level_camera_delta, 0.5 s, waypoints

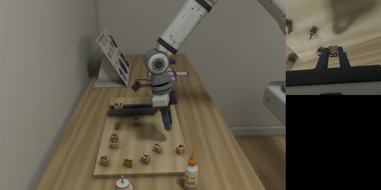R 75 449 782, 18 98 0, 25 -5 97, 23. Base. Camera 543, -1 40 92, 100 2 0

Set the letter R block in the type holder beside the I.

R454476568512593512490 B500500500
